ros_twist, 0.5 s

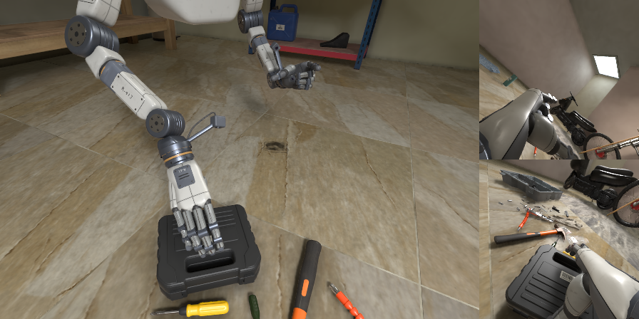R 446 -245 78, 16 23 -96, 92 -40 5, 96, tips 15 -36 106, 21 130 107, 4 131 108, -13 131 104, -30 123 86. L 324 105 300, 48 -86 15, -80 -50 -33, 72, tips 15 12 123, 15 -106 124, 6 -44 75, -10 -40 66, -21 -39 60. Camera 763 -429 490, -64 51 -57, 61 79 2

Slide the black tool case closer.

right_twist: {linear: {x: 0.000, y: -0.009, z: -0.036}, angular: {x: 0.00, y: 0.00, z: 0.00}}
right_gripper: {position: 0.096}
right_thumb: {thumb_x: -0.001, thumb_y: 0.010, thumb_z: 0.010}
right_index: {index_x: 0.000, index_y: -0.010, index_z: 0.008}
right_middle: {middle_x: 0.000, middle_y: -0.012, middle_z: 0.008}
right_ring: {ring_x: 0.000, ring_y: -0.010, ring_z: 0.010}
right_little: {little_x: 0.005, little_y: -0.010, little_z: 0.011}
left_twist: {linear: {x: 0.000, y: 0.000, z: 0.001}, angular: {x: 0.00, y: 0.00, z: 0.00}}
left_gripper: {position: 0.072}
left_thumb: {thumb_x: 0.000, thumb_y: 0.000, thumb_z: 0.000}
left_index: {index_x: 0.000, index_y: 0.000, index_z: 0.000}
left_middle: {middle_x: 0.000, middle_y: 0.000, middle_z: 0.000}
left_ring: {ring_x: 0.000, ring_y: 0.000, ring_z: 0.000}
left_little: {little_x: 0.000, little_y: 0.000, little_z: 0.000}
